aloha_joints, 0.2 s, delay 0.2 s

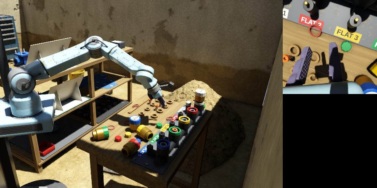R joints -17 68 -63 79 -79 -53 -35, 755 -170 124, 51 -15 -84, -28 -96 0, 33. Torso joints 582. Base. Camera 341 -1201 674, 25 88 -41, 97 -26 3
[-0.300, 1.187, -1.101, 1.379, -1.374, -0.929, -0.615, 0.46, 0.582, 0.000, 0.000, 0.000]

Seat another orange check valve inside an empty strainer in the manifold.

[-0.467, 1.214, -1.080, 1.421, -1.395, -0.835, -0.557, 0.46, 0.582, 0.000, 0.000, 0.000]
